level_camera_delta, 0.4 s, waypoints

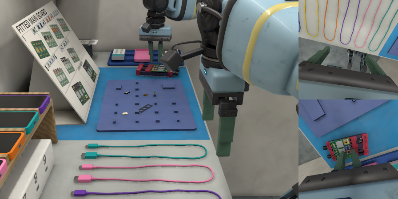R 24 368 1179, 1 100 0, -99 1 17, 20. L 114 284 501, 0 100 0, -4 0 100, 110. Base. Camera 426, 0 41 91, 100 0 0

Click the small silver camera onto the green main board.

R498499452500494500510 L500500500 B500500500
